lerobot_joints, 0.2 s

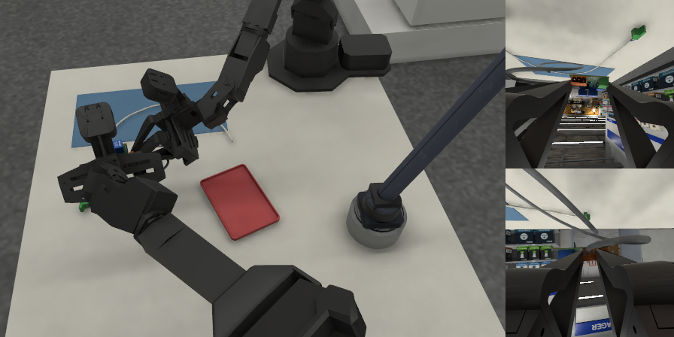R joints 60 16 110 -87 38 112, 421 -90 121, 84 23 -49, -26 97 0, 14. L joints 47 37 69 41 34 -54, 451 -60 122, 20 -75 -63, 97 26 0, 42. Camera 251 448 735, -4 -63 -78, -100 5 1
{"right_j1.pos": 60.3, "right_j2.pos": 16.4, "right_j3.pos": 109.8, "right_j4.pos": -86.6, "right_j5.pos": 38.1, "right_j6.pos": 112.3, "right_grip.pos": 21, "left_j1.pos": 47.1, "left_j2.pos": 36.6, "left_j3.pos": 69.3, "left_j4.pos": 40.7, "left_j5.pos": 33.9, "left_j6.pos": -54.0, "left_grip.pos": 64}

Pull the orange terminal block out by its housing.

{"right_j1.pos": 60.3, "right_j2.pos": 16.4, "right_j3.pos": 109.6, "right_j4.pos": -86.8, "right_j5.pos": 38.2, "right_j6.pos": 112.3, "right_grip.pos": 6, "left_j1.pos": 46.8, "left_j2.pos": 36.6, "left_j3.pos": 69.0, "left_j4.pos": 40.3, "left_j5.pos": 33.9, "left_j6.pos": -54.0, "left_grip.pos": 48}
